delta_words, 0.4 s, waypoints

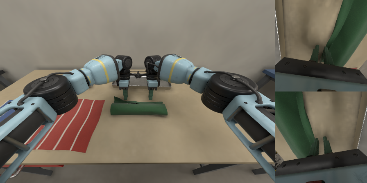R 80 415 395, 0 97 -25, 0 25 97, 16. L -74 415 397, 0 97 -25, -1 -25 -97, 16. Base. Head 0 43. Camera 1286, 0 68 73, 100 0 0

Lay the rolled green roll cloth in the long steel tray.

R up 4 away 15 tipaway 8 open 40 L right 1 up 4 away 14 tipaway 8 open 40 E500501
